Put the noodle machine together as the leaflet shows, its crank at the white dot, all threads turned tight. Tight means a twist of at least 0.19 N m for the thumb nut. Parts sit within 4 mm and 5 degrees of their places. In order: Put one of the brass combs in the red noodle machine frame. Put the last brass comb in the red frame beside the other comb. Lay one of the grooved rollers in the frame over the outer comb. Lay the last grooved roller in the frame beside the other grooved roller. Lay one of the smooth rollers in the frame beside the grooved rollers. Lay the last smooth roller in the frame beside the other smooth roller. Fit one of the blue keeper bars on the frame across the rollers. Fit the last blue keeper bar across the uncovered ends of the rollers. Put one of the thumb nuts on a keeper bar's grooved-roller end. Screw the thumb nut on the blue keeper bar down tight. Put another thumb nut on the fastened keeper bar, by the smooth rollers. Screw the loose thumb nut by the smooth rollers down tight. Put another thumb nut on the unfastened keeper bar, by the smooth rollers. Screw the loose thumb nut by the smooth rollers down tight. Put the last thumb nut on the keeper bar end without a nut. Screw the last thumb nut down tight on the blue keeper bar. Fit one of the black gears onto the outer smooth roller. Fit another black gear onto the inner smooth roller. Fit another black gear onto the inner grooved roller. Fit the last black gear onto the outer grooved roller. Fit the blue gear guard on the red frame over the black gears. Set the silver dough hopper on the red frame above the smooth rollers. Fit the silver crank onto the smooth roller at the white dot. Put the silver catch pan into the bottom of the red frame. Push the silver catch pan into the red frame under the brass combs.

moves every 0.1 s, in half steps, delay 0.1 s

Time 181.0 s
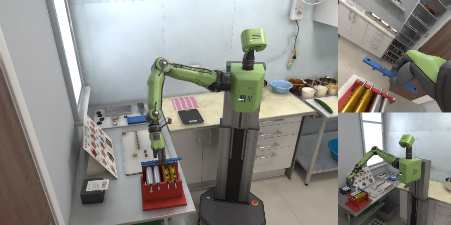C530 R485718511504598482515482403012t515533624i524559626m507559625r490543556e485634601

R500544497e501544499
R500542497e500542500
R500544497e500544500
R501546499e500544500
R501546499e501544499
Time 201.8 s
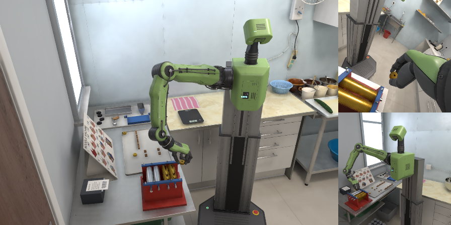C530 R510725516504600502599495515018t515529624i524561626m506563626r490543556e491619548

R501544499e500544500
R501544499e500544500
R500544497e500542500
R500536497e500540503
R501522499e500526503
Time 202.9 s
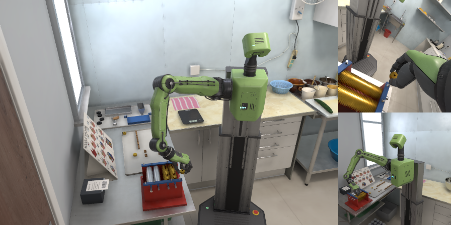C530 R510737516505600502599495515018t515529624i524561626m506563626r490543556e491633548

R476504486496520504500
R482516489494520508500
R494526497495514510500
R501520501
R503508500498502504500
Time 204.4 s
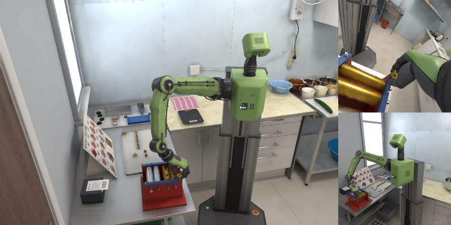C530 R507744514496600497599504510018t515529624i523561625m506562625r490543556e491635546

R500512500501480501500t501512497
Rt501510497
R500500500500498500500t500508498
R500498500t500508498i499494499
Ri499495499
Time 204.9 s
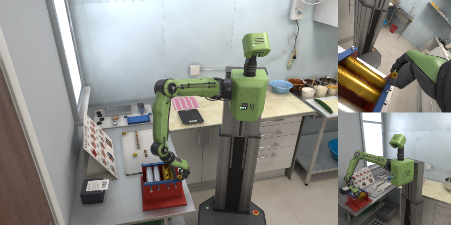C530 R507745514496600497597505522018t515530624i524562626m506563626r490543556e493635543

Rt500506498i499496499m500496498
Rt500502499i500499499m500499499
Rt500499500i500501500m500501500
Rt500498500i500502500m500502500
Rt500497500i500503500m500503500
Rt500496500i500504500m500504500
Rt500488500i500513499m500512500r500498504
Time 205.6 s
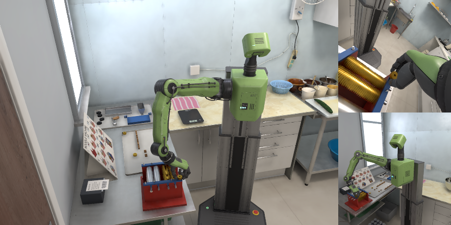C530 R506745514496600497597505522023t515527624i524564626m506566625r490543556e493635543

Rt500488501i500514500m500513500r500499505
Rr500499505
Rt500496500i499505500r500499506
Rr500499505
Rr500499504
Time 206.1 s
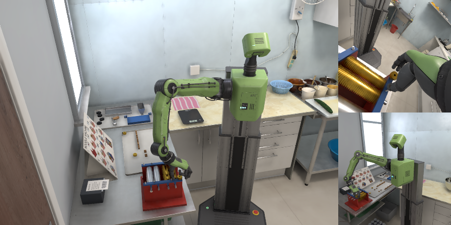C530 R506745514496600497597505522050t515515625i524579626m506579625r490541563e493635543

hold
R507504502501498501500
R513506502503496503500
R520504504
R523502504
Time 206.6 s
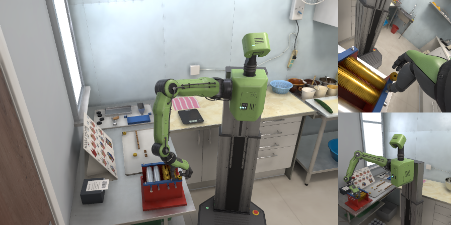C530 R508746514495600498597506524050t515515624i523579625m506580625r490540566e495635541

R514500503
hold
R501498501500498500500
Rt500502500
R503498503500500500500
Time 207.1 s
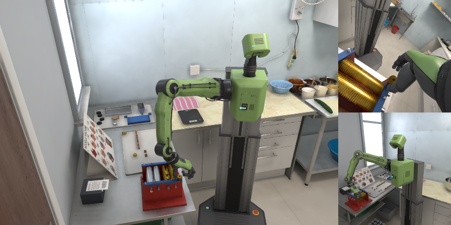C530 R511746514495600498597505524052t515513624i523579625m506580625r490540566e495635541

R505496509500502497500t500503500
R508492514502504493500
R515492519503504492500t501505500
R522494521504502493500t502507500
R529498514501500499500t502510500
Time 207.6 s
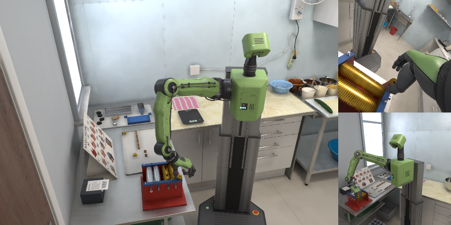C530 R512745517499600499598501522057t515508624i523579625m506580625r490540566e493634544

R532500503497498506500t500512500
R531502490494494511500t497512500
R522502480495492515500t494508499
R507504472497492514500t492505499
R494504473497494511500t494499499
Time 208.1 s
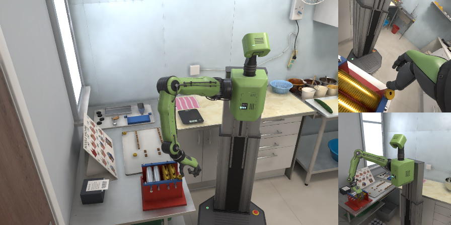C530 R519746516491600497596509525043t516522624i523579625m506580625r490540566e499631538

R482502481t497496500
R473498492501500499500t498495500
R472498505503504492500t500494501
R474498510503506489500t503492501
R482496519503506486500t506492501
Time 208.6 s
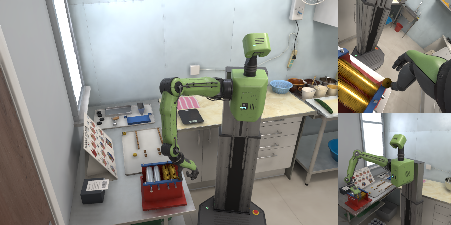C530 R513746513491600497596509526045t507519623i523579625m506580625r490540566e497633539

R493496528503506486500t509494501
R508496529503506489500t511498501
R522498523503504494500t510503501
R531500512500500500500t506506500
R533502500498498507500t502507500
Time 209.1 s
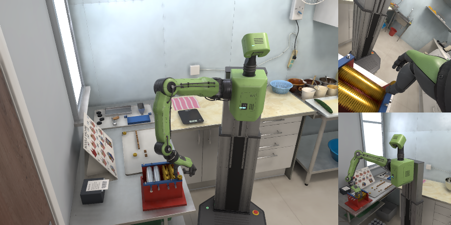C530 R514745519500600499598500522056t519508625i523579625m506580625r490540566e493634544

R526502487495494513500t499506500
R516504479495492515500t496505500
R504502475497492514500
R491502473498494510500t491500500
R478502477t490496500
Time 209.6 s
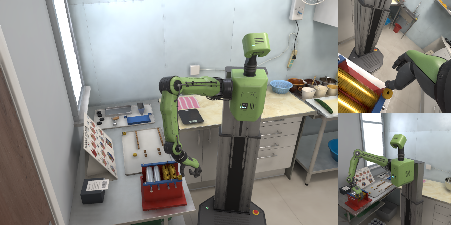C530 R519746515489599497596512527043t523521624i523579625m506580625r490540566e500631537

R467502485499500499500t490491500
R463500499500504492500t493487500
R467500512502506487500t498485501
R481498523503508486500t502487501
R496496528506506486500t506493501
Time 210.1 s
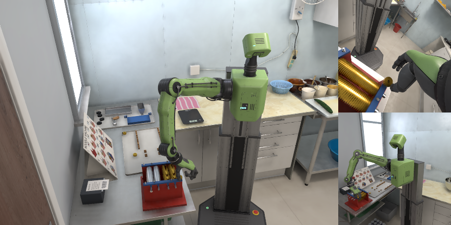C530 R512746514494600497597507525053t508512624i523579625m506580625r490540566e495634541

R512494524505504490500t507499500
R521498516t506503500
R528500507499500501500t504507500
R530502500497498508500t502510500
R527502488495494513500t498513500
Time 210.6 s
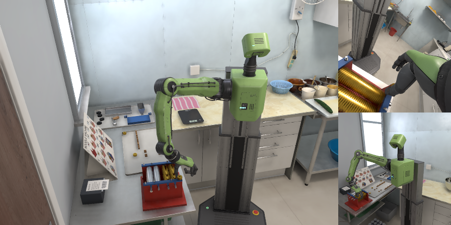C530 R515745518498600499598502522062t520503624i523579625m506580625r490540566e494633543

R521502478495490515500t494514500
R505502470497490514500t492511500
R490502469497494511500t490506500
R477502475498498504500t489500500
R468502489500500497500t491495501
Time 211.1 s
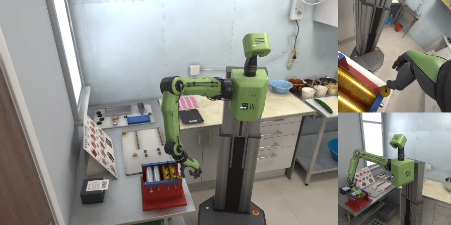C530 R518746513488599496595513527040t518524623i523579625m506580625r490540566e500631537

R465500503502504490500t494491501
R471498513502506487500t499489501
R484496521503506486500t504489501
R498496527505506487500t508492501
R513498526505504490500t511497501
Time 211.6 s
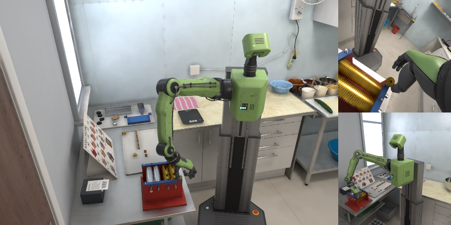C530 R512745515497600498597503524054t504511623i523579625m506580625r490540566e494634543

R525498521t513503501
R531500510499500501500t511509501
R531502498497498508500t506513501
R526502487497494514500t500515500
R516502477494492517500t496513500
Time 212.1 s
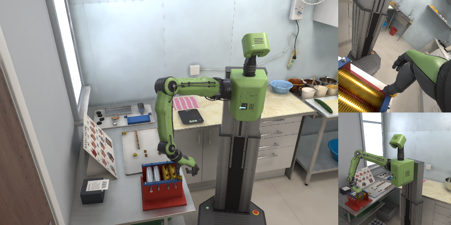C530 R517746518496600498597504523056t524509625i523579625m506580625r490540566e496632541

R502502470497492514500t494509499
R487502471498494510500t492503500
R474502481499498501500t491498500
R468502492500502494500t492493501
R466500504502506490500t494488501
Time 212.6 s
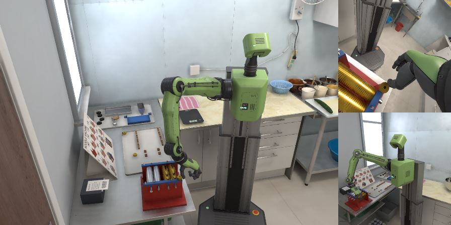C530 R516746513489599497596512527036t515528623i523579625m506580625r490540566e499632538

R468500513502506487500t499483502
R481498521502506487500t504480502
R492498527503506489500t508479502
R508500529503506492500t513486501
R522500523t516497501
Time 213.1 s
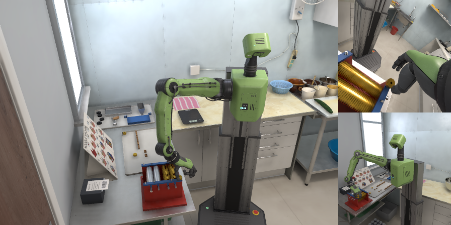C530 R512745516499600499597501523059t506505623i523579625m506580625r490540566e493634544

R532500508500498503500t512503501
R533502494497496511500t507507501
R523504481495494515500t501508501
R509504475495492515500t498510500
R497502473495492513500t491509500
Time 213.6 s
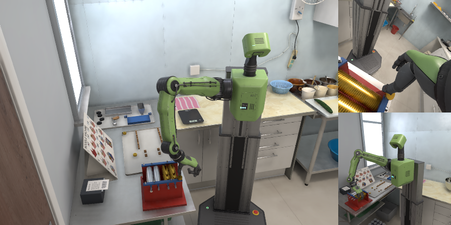C530 R518746517492600497597508525057t530508624i523579625m506580625r490540566e498631539

R485500473498494507500t487506500
R474500475499498501500t484501501
R465500483499500496500t483494501
R462500497500504492500t485486502
R466502507500506489500t486479502
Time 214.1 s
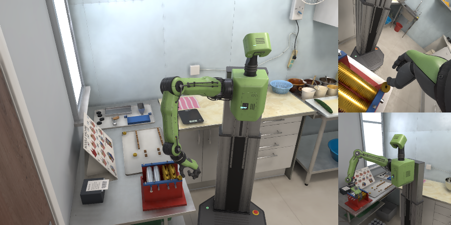C530 R515745514490600497596510526031t519533622i523579625m506580625r490540566e497632539

R473502503500504492500t490472502
Rt495466503
R482504492t498461503
Rt500457502
Rt502453501
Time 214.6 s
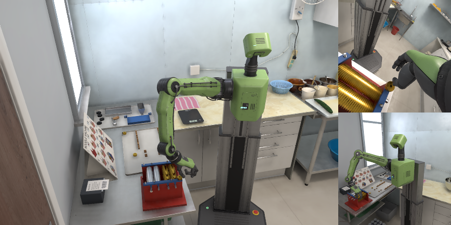C530 R514745516496600499597504525030t507535621i523579625m506580625r490540566e495634541

Rt505451500
R482508487497500506500t510455499
R500512492498496510500t512493500
R522504491498496513500t505520503
R534500493498496510500t503525503
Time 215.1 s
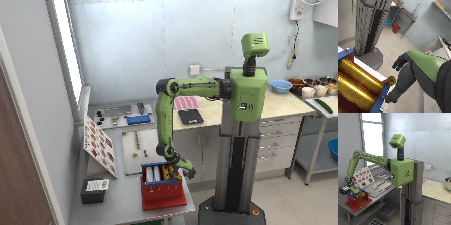C530 R512747514491600497596510526074t514491622i523579625m506580625r490540566e498633538

R531498501t500519501
R522500515t501512500
R520500522t504512500
R523500519499500499500t507511500
R515502505497498503500t508508500
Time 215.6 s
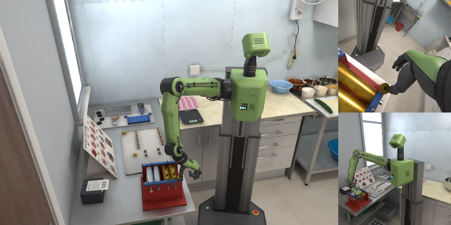C530 R519747515488599496595513528051t511514624i523579625m506580625r490540566e501630537

R500502486494496508500t503501500
R487502477496496507500t499497500
R480502478
R475500485503502500500t499497500
R472498493506504497500
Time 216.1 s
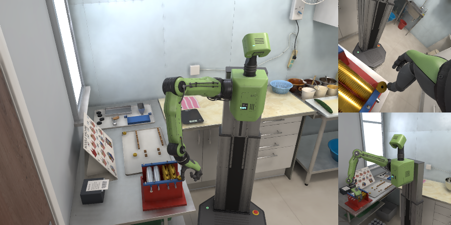C530 R517747511484598493594518530049t515516624i523579625m506580625r490540566e503631535

R470496500506504495500
R471498508505506490500
R474496513502508487500
R480496519500508486500
R488496517502504490500
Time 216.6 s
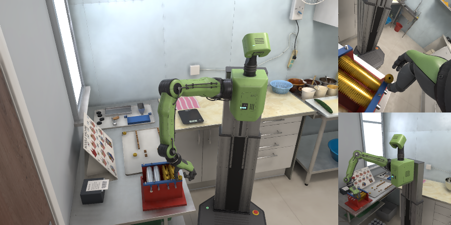C530 R510746513492600497597508525050t515515624i523579625m506580625r490540566e495634541

hold
hold
hold
R500500500500500500500
R499500501500496500500t500505500i500495500m500495500
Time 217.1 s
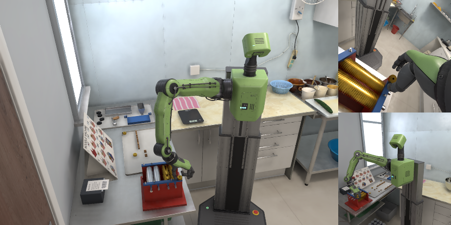C530 R509746514495600498597505524050t515515624i523579625m506580625r490540566e495635541

R494500500500486497500
R492500497500474494500i500495500m500495500
R490500495496464490500t500504500i500495500m500495500
R489498497493462487500i500496500m500496500
R487498498489470488500t500503500
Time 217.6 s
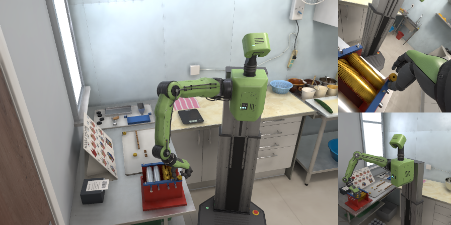C530 R508746514502600496590500544037t515520624i523573625m506573625r490540566e497637537

R492500500488480490500t500504499i500497499m500497499
R496500501t499499500i500499500m500499500
Rt499503500i500496500m500495500
hold
Rt500504500i500496500m500495500
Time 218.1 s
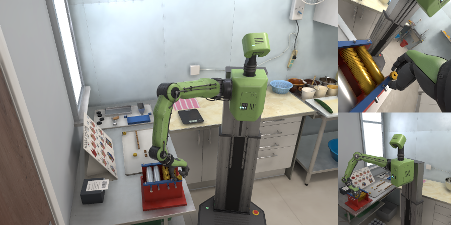C530 R506746513508599490584498555030t515523624i523568625m506568625r490540566e496638538

Rt500504500i500496500m500495500
Ri500496500m500495500
Rt500503500i500495500m501500500
Rt500504500i501500500
Ri500501500
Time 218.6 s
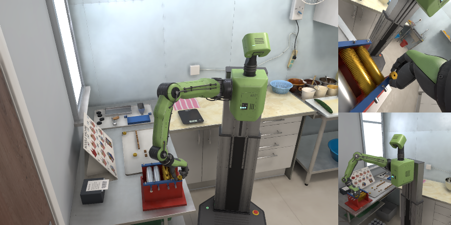C530 R506746513508599490584498554021t515528624i524564626m507565626r490540566e496638538

Rt501507498i499495498m500494498
Rt502518494i498487496m499487495r500500497
Rt503528489i497481494m499482492
Rt503528488r500500497
Rt503529488r500500497
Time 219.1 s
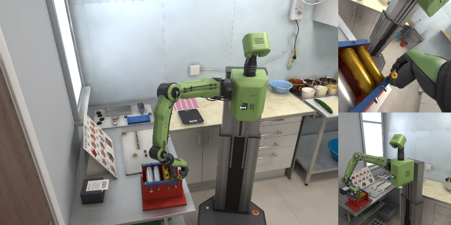C530 R506746514508599491584498554017t516531624i523562625m507563625r490540563e496638538

Rm498484493
Rr500500497
Rr500501497
hold
R500500497500502500500
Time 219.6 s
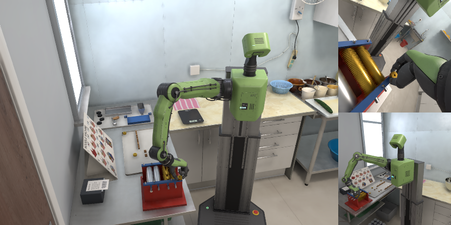C530 R506746514508599491584498554016t516532624i523562625m504562625r490541558e496638538

R501500499500510503500t502528488r500501498
R501500499500518506500
R501500499501528507500
R501500499501534507500m501485493r500501499
R501500499501536507500
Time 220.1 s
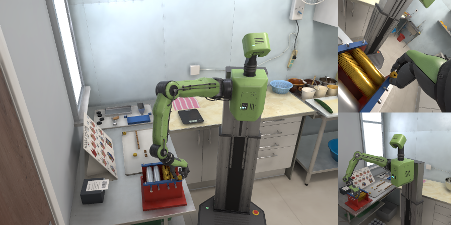C530 R506746514501600490593502538016t515531624i523562625m505562625r490542556e493637542

R501500499503538506500
R500500497503540506500
R500500497503540503500
R500500497501538501500
R500500497501538501500
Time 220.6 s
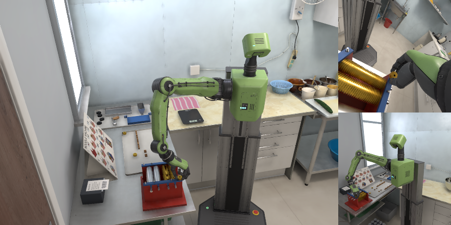C530 R507746514495600494600505503016t515531624i523562625m506562625r490543556e488636550

R499500499503536500500
R499500499503534500500
R499500499503528500500
R499500499503520500500
hold
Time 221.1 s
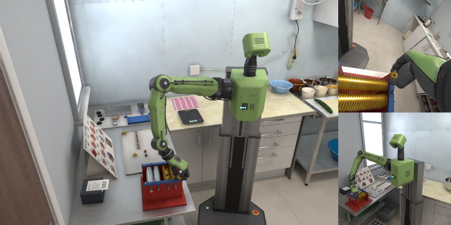C530 R507746514494600498597505476016t514531624i523562625m506562625r490543556e485636556

hold
Rt503526490i498485494m500486494
R499500499500500500500t501512497i499493498m500494498
Rt500499500i500501500m499500500
Rt500498500i499502500m500502500
Rt500498500i499503500m500503500
Rt500497500i500503500m500503500
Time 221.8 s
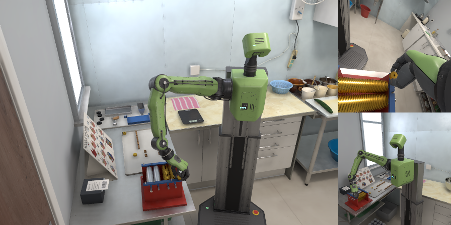C530 R506746514494600498597505474021t514529624i524565626m506565625r490543556e485636557

Rt500494500i500506500m500506500r500499503
Rt501495500i500506500r500499505
Ri500503500m501503500r500499505
Rr500499506
Rr500499505
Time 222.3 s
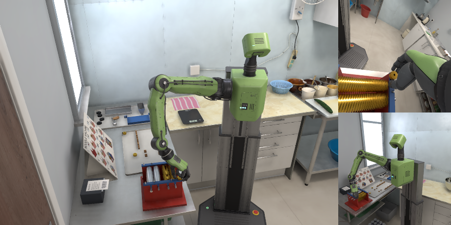C530 R506746513494600498597505475032t515523624i523571626m506571625r490542561e485636556

R501500499500492500500r500499504
R501500499500480503500
R500500500501464504500
R500500500501450501500
R500500500504440499500
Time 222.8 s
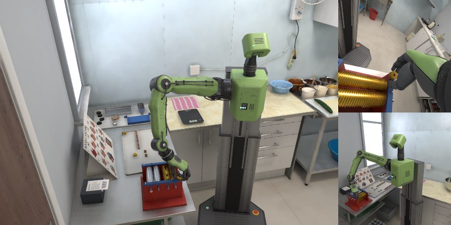C530 R506746514493600497600507494032t515523624i524570626m507570625r490540566e489635549

R499500499506436495500
R499500499502440490500
R500500500495446486500
R499500501491460487500
R497500503489474488500i500497500m500498500
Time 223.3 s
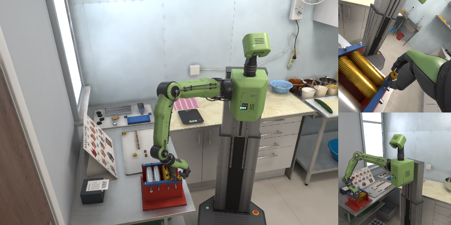C530 R506746513503600495588500547032t515523624i524570626m507570625r490540566e497638538

R497500503490486493500t500504501i500494500m500495500
Ri500494500m500495500
R501500499t500504500i500494500m500495500
Rt500506500i500494500m500494500
Rt500506500i500499500m500494500
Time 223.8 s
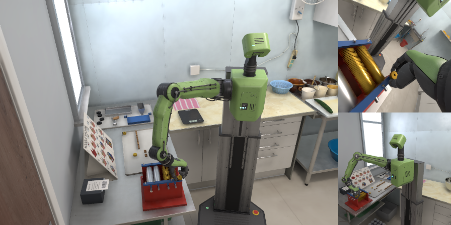C530 R506746513508599490584498554022t515527625i524564626m507565626r490540566e496638538

Rt500505500m500500499
Rt501508498i499493498m499495498
Rt502518493i498486496m499490495r500500497
Rt502522492i498484495m499486495
Rt502524491i497484495m500486494r500500497
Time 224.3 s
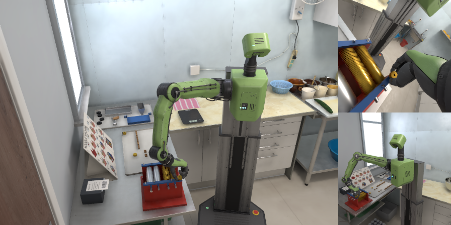C530 R506746513508599490584499554017t515531624i524563626m506563625r490541564e496638538

Rt503526490i497484494m500486494r500500497
Rt503528488i497483493m499485493
Rt504530487i497482493m499484493r500500497
Rr500500497
hold
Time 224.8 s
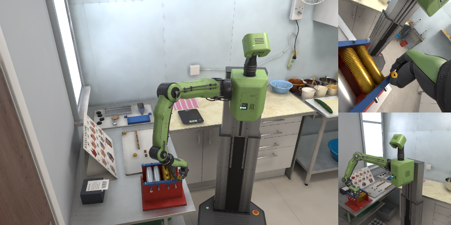C530 R506746513508599490584499554015t515532624i525561626m507563625r490541559e496638538

R500500500501504501500m499484492r500501498
R500500500501512504500t503525490i496485495m499486494r500501498
R500500500501524507500t503523491i496486495m499487494
R500498500503530509500t504526489i496484494m499486493r500501499
R501498499503534509500t504530487i497482493m499484492
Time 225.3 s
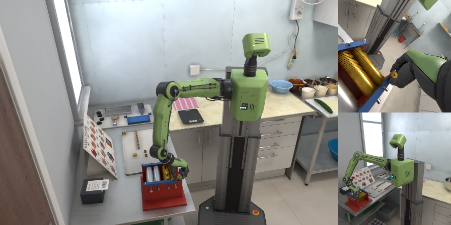C530 R506746513502600491591502541016t515531624i524562626m507563625r490542556e494637541

R501500499503538509500i497482493r499502499
R500498500503540506500m499485493
R500498500503540506500
R499500499503538503500t505530487
R499498499503536503500
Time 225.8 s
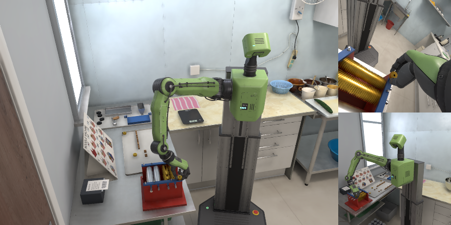C530 R506746514495600495600506507016t514531624i524561626m507563625r489544555e490635548

R499498499504530502500
R499500499503524500500
R499500499501516501500
hold
hold
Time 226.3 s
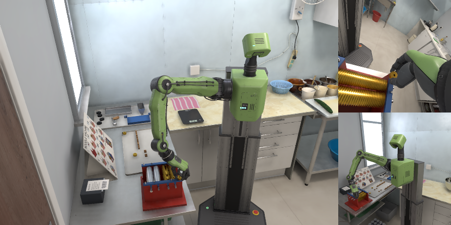C530 R507746513493600498599506489016t515531624i524561626m507563625r489544555e487635552

Rt503520493i497488496m499490496
Rt501505499i499497499m500497499
Rt500499500i500501500m500501500
Rt500498500i500502500m500502500
Rt500497500i500503500m500503500
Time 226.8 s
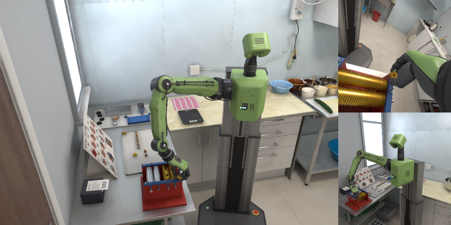C530 R506746513493600498599507489020t515529624i525564626m507565625r489544555e487635552

R500500500t500495500i500505500m500505500r500499501
Rt500494500i499507499m500507500r500498505
Ri499505499m500505500
Ri499502500m500501500r501499505
Rr501499505
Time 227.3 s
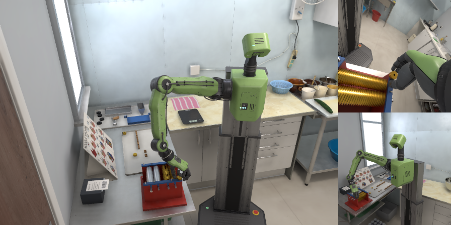C530 R506746513493600498599507489033t514523624i524571625m507572625r490542560e487635552

R500500500500496500500i500499500r500499505
R500500500500482500500r500499504
R500500500501466499500
R500500500503450497500
R500500497503440494500
